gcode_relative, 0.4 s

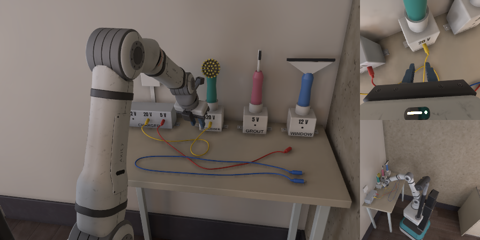R 635 105 74, 46 4 -89, 8 -100 0, 28. Base. Camera -194 -415 648, 70 51 -49, 56 -83 -6

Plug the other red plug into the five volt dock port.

G91 G1 X24.0 Y-92.8 Z-2.0 A0.0 B0.2 C-7.5 S28.3
